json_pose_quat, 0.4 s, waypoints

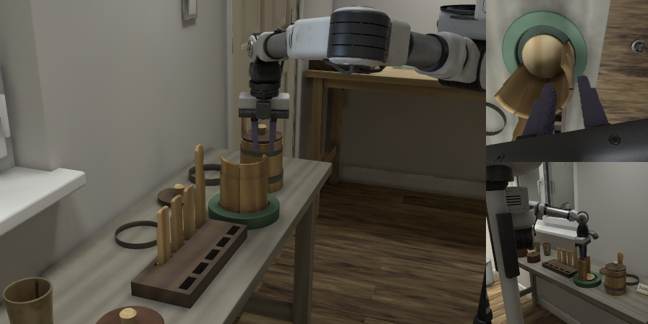R 653 54 174, 0 0 -100, -96 -29 -1, 26. Base. Camera 229 1261 613, 34 -87 -35, -93 -37 0
{"arm": {"position": [0.653, 0.054, 0.174], "rotation": [0.002, -0.804, 0.595, -0.001], "gripper": 0.026}, "base": [0.000, 0.000, 0.000]}

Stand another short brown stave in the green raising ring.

{"arm": {"position": [0.667, 0.103, 0.179], "rotation": [-0.002, -0.627, 0.779, -0.001]}}
